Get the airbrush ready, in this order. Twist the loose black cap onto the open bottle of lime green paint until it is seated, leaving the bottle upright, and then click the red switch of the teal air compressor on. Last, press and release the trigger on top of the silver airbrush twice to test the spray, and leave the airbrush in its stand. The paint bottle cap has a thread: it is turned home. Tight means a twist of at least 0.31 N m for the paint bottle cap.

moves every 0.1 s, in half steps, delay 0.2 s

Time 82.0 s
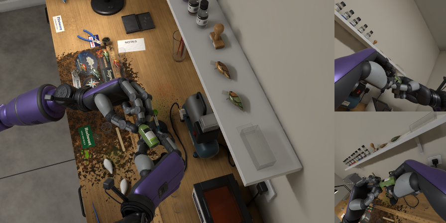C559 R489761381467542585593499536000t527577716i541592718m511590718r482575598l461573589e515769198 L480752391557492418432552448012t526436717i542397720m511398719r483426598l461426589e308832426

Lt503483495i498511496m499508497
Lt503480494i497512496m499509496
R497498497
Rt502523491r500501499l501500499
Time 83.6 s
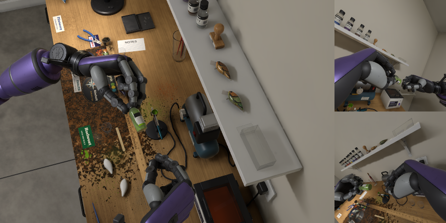C559 R497767358468541586594499535000t528573715i541598719m510595718r484572606l462570596e518776171 L473756411541526412417550475012t526436717i542398719m510399718r482425598l461426589e310808442

R506502454t499487501i500511500m501514500r499500504l501500503e500500446 L499518537533512514500
R503502470e500498462 L497518533532514513500
R501500487r500499502l501499501 L496514526527512509500e533398535
Rr500499502l501499502 L494512519523508507500
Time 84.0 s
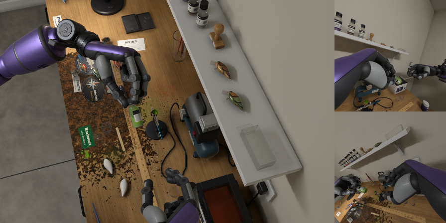C559 R499768346468541585594499535048t526545718i542619720m511619720r483572614l462570603e518777160 L473762420527549417410544496012t526436717i542398719m510399718r482425598l461426589e316788451

L491514516522506506500
L491510516517504505500e525446514
L491508513513502504500e524474509
L491506510510500504500i497513495m500508497e527494506
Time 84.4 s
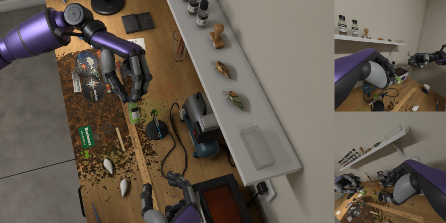C559 R500768345467542585593499536050t526543718i542620720m511620720r483571616l463568605e518776159 L472766425517564425408538511012t526436717i542398719m510399718r482425598l461426589e319774455

L491506510510500501500e534498507
R496498499 L489506509510502501500e536506505
L490506508510502501500e544520505
L493506510511502502500e554538503
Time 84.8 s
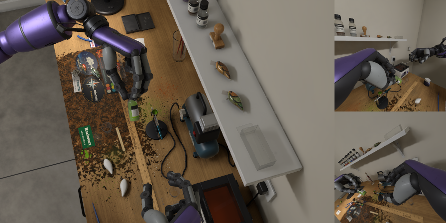C559 R500768345467542585593499536050t526543718i542620720m511620720r483571616l463568605e518776159 L472768429513570430407534517012t526436717i541398719m510399719r482425598l461426589e321768456

L497510516517506502500t503481494m500507497e579562502
L498512520521508503500t502482494i498512496e599570501
L500518524526510504500t503480494i498513496e615570499
L500520527529514504500e616552497
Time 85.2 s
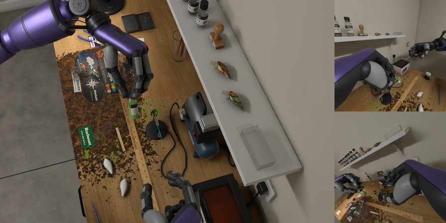C559 R500768345467542585593499536050t526543718i542620720m511620720r483571616l463568605e518776159 L472770432509577437408530523012t526436717i541398719m510399719r482425598l461426589e330774457

L499522528533516506500e607526498
L497522530534516504500e591504498
L497522530536516503500e574492499
L496524531536516503500
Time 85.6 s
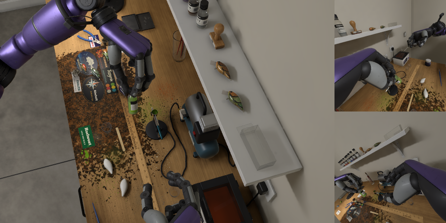C559 R500768345468542585593499536050t526543718i542620720m511620720r483571616l463568605e518776159 L472777441499590457410518540012t526436717i542398719m511399719r482425598l461426589e344777457

L496528531536514503500
L497530530535514500500
L500544530531514499500
L510568531523510499500
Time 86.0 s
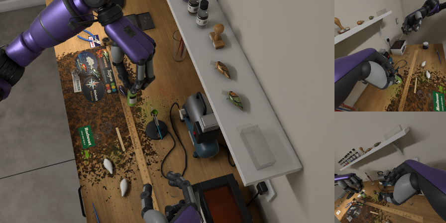C559 R500768345467542585593499536050t526543718i542620720m511621720r483571616l463568605e518776159 L471783449494598479414505551012t526436717i542398719m511399719r482425598l461426589e350774457

L515586528511506499500t503483495i497512496m500506498
L514584521t502487496i497510496m500504498r500499499
L506566511501500499500t502485495i497511496m500505498
L500550503t503482494i497512495m500507497
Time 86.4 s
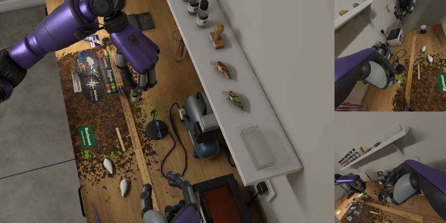C559 R500768345467542585593499536050t526543718i542620720m511621720r483571616l463568605e518776159 L474798456493599493418498557012t526437717i542398719m511399719r482425598l461426589e351778456

L497534500t503480494i498513496m500508497
L497516500
hold
hold
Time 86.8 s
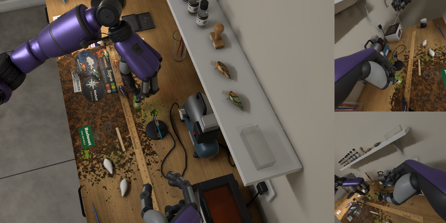C559 R500768345467542585593499536050t526543718i542620720m511621720r483571616l463568605e518776159 L475809457493600494418498557012t525437717i542398719m511399719r483425598l461426588e348780456

Lt503486496i497510496m500505498
Lt503487496
L497502500
L496506499500500497500e521508498
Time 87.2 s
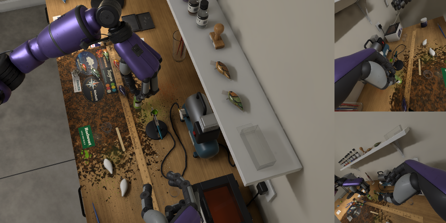C559 R500768345467542585593499536050t526543718i542620720m511621720r483571616l463568605e518776159 L475808457493600494418498557012t526437717i542398719m511398719r483425597l461426588e348780456

L496512499500500494500
L493520499500500492500t503485496
L492524500498500490500t503486496m500504498
L493520502500498492500t503485496m500505498
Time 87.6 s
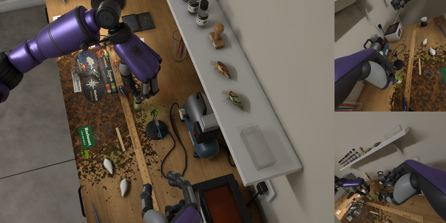C559 R500768345467542585593499536050t526543718i542620720m511621720r483571616l463568605e518776159 L475811457496600494418500557013t526437717i541398719m511399719r483425597l461426588e344779456

L494514500t503483494i498511496m500506497
L496510499t503480494i498512496m499507497
L494508500t503479493
Li497513496
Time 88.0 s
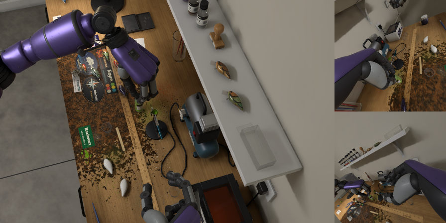C559 R500768345467542585593499536050t526543718i542620720m511621720r483571616l463568605e518776159 L475815457500600494418503557012t526437717i542398719m511399719r483425597l461426588e339779456

L494500500t502485496i498510497m500506498
Lt501495499i499503499m500502499
L497500500t500501500i500499500m500499500l500500501
Lt500502500i500498500m500498500l500500501
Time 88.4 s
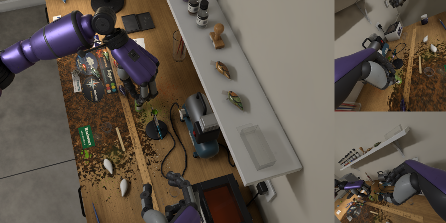C559 R500768345467542585593499536050t526543718i542620720m511621720r483571616l463568605e518776159 L475816457500600494418504557012t526437717i542398719m510399719r483425597l461426588e338779456

Lt500503500i500497500m500497500l501500500
Lt500504500i500496500m500496500l501500500
Lm500496500
Lt500503500r500501502l500501501
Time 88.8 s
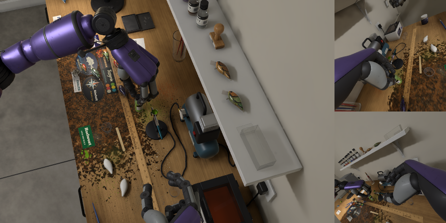C559 R500768345467542585593499536050t526543718i542620720m511621720r483571616l463568605e518776159 L475816457500600494418503557018t526440717i542395719m510396719r483425597l461426589e339779456

Lr500501503l500501503
Lr501504511l501503508
L496496499t501501500i499500500m501499500r500501508l502505507
L496480499r500501505l501503508
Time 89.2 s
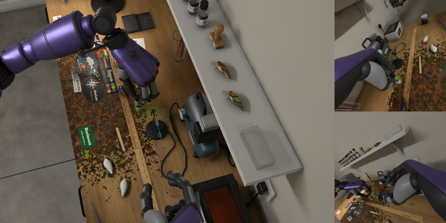C559 R500768345467542585593499536050t526543718i542620720m511621720r483571616l463568605e518776159 L475816457500600494418503557024t525443717i542392720m510393719r483427602l461428592e339779456

L496460499r500501503l500499505
L491438498501500499500r499500503l501499505
L488428495504500498500r499500504l501500503
L485424492507500501500r500500504
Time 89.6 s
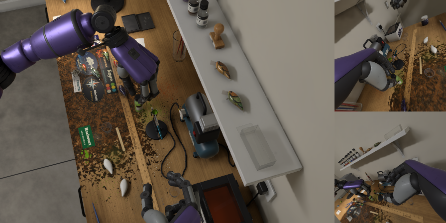C559 R500768345467542585593499536050t526543718i542620720m511621720r483571616l463568605e518776159 L475810457500600494418504557026t526444717i541392720m511392719r483428608l461430600e340778457

L484430488507500501500r500500504l501501502
L485446489506500500500r500500503
L487462494504500498500r500501503
L491480498
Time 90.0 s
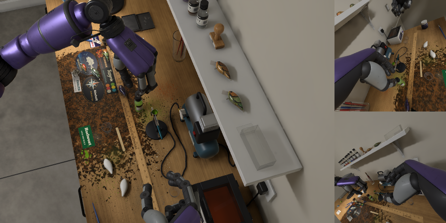C559 R500768345467542585593499536050t526543718i542620720m511621720r483571616l463568605e518776159 L472795455500600499418501557026t526444717i541392720m511392719r483428613l462431603e342774457

hold
hold
L496502499499500501500
hold
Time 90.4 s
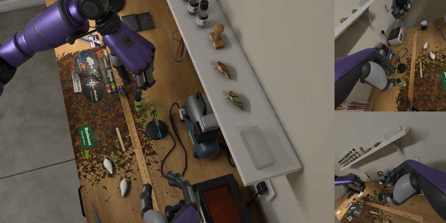C559 R500768345467542585593499536050t526543718i542620720m511621720r483571616l463568605e518776159 L472791455501600500418500557026t526444717i541392720m511392719r483429616l463431604e342773457

Li500499500
Lt525491500i503477503m500491504r500501502
Lt567462485i506429497m501451510r499500529l500502511
Lt584431459i505394477m499397499r493453584l494487551
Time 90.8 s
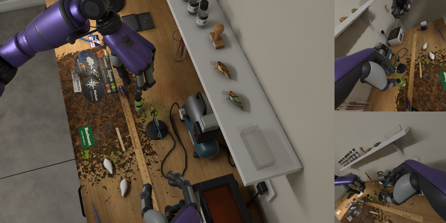C559 R500768345467542585593499536050t526543718i542620720m511621720r483571616l463568605e518776159 L472791455500600500418500557026t527444717i541391720m511392719r483429616l463431604e343773457

Lt561410433i502395457m497376474r484363581l479427577
Lt506408424i500429455m495400456r488329527l462373545
Lt486441449i499467472m497448465r494368471l471378498
Lt490477479i499493494m499480483r502460479l487438480
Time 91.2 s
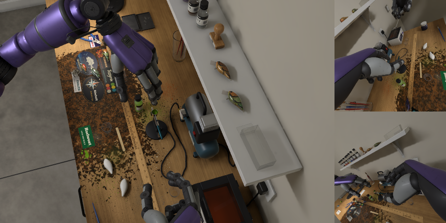C559 R500768345467542585593499536050t526543718i542620720m511621720r483571616l463568605e518776159 L472791454500600499418501557060t620347651i547263684m509258702r469305708l438363685e342773457

Lt501504504i493520519m499503503r501496496l498484488
Lt498528520i484570546m498565532r502546526l501508506
Lt478550525i485624545m500651512r506618518l513567521
Lt456569514i493634522m503664448r511660458l529623487
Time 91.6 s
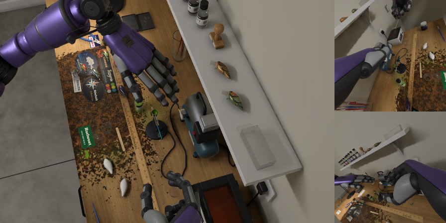C559 R500768345467542585593499536050t526543718i542620720m511621720r483571616l463568605e518776159 L472791455500600500418500557045t608326634i542266687m507243691r470262685l427300662e343773457

Lt441570492i498585501m504610417r510618413l529614443
Lt457548487i500535495m503536439r506548423l510563430
Lt478526493i500507498m501506481r502506469l508514454
Lt493508496i500505499m500501496r501501489l506500484
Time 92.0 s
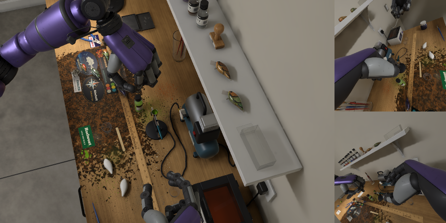C559 R500768345467542585593499536050t526543718i542620720m511621720r483571616l463568605e518776159 L471791455500600501418499557000t554405650i530406721m510421645r482429636l452430635e343773457

L499500499501502499500t495505497i500508498m500500493r500499493l502499492
L504502487505504494500t496504496i500507498
L513504474509508487500i500503499m501500496
L519506461513512480500i500501500m500500499
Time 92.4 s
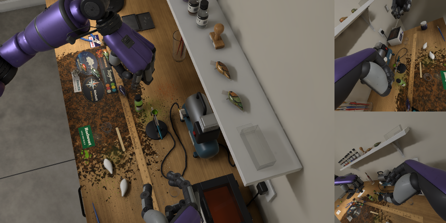C559 R500768345467542585593499536050t526543718i542620720m511621720r483571616l463568605e518776159 L472791455501600501418500558000t538421642i530413719m510424633r483430616l461432605e342773457

L522506452517514475500i500501500e491512498
L524506449518516471500e483510498
L526504448515516468500e481514497
L526508448514518467500e481512497
